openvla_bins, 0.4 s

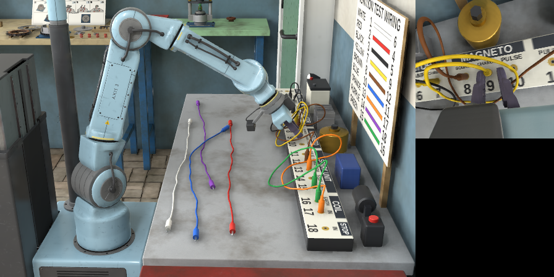R 238 -22 1490, 67 70 25, -5 38 -93, 20. Base. Camera 597, -1 -93 -38

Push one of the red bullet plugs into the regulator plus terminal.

113 117 128 128 128 128 71 128 128 128
